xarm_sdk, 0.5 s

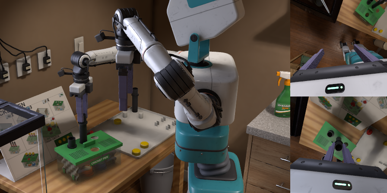R 536 -148 236, 0 0 -100, -21 -98 0, 30. L 300 220 500, 0 0 -100, 0 -100 0, 128. Base. Camera 135 1491 1063, 8 -91 -40, -100 -9 2
right.set_servo_cartesian([535.8, -148.4, 235.6, -179.9, -0.2, -12.1])
right.set_gripper_position(201)
left.set_servo_cartesian([300.4, 219.8, 499.8, 180.0, 0.0, 0.0])
left.set_gripper_position(850)
base.move(0.0, 0.0, 0.0)

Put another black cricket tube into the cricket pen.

right.set_servo_cartesian([535.6, -148.6, 198.0, -180.0, -0.2, -12.1])
right.set_gripper_position(143)
left.set_servo_cartesian([300.5, 220.0, 499.7, 180.0, 0.0, 0.0])
